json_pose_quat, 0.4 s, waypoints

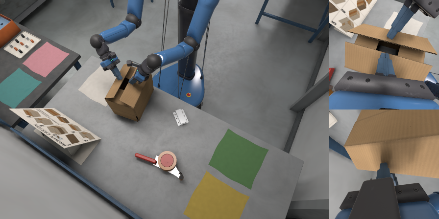R 604 -70 253, 25 63 -73, -95 3 -30, 0. L 589 8 254, 33 -54 -77, -93 -33 -16, 0. Base. Camera 1016 552 1239, -34 -27 -90, -53 85 -5
{"right": {"position": [0.604, -0.070, 0.253], "rotation": [0.340, -0.685, 0.630, 0.132], "gripper": 0.000}, "left": {"position": [0.589, 0.008, 0.254], "rotation": [0.126, 0.754, -0.564, 0.312], "gripper": 0.000}, "base": [0.000, 0.000, 0.000]}

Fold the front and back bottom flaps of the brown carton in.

{"right": {"position": [0.602, -0.059, 0.245], "rotation": [0.339, -0.685, 0.631, 0.135]}, "left": {"position": [0.591, -0.001, 0.246], "gripper": 0.005}}
